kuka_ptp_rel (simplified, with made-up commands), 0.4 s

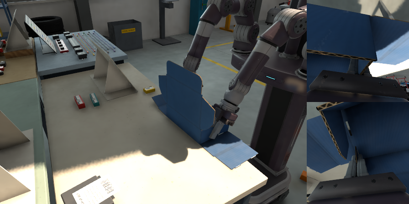R joints -9 31 42 80 -33 7 42, 534 -125 843, 37 0 -93, 0 100 0, 6. L joints -14 10 83 60 -110 9 124, 506 112 826, 52 2 -85, -4 100 1, 7. Torso joints 704. Base. Camera 1014 622 1404, -37 -77 -52, -89 45 -3

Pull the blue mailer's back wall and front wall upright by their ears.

R: PTP_REL {A1 -0.30, A2 -1.56, A3 3.24, A4 -2.56, A5 -1.56, A6 1.29, A7 3.50}
R: GRIP(0.5)
L: PTP_REL {A1 0.87, A2 1.32, A3 -0.39, A4 -1.74, A5 -1.33, A6 -1.45, A7 -1.37}
L: GRIP(0.0)
